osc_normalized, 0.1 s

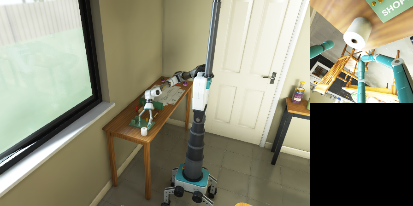R 429 58 893, -17 62 -76, -97 -26 0, 44, tips 0 -71 200, 6 4 200, -6 4 200. Base. Camera -177 1539 2009, 30 -82 -48, -94 -34 0

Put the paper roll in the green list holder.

[0.003, -0.007, -0.054, -0.001, 0.007, 0.000, 0.49, 0.000, 0.000, 0.000, 0.000, 0.000, 0.000, 0.000, 0.000, 0.000, 0.000, 0.000, 0.000]
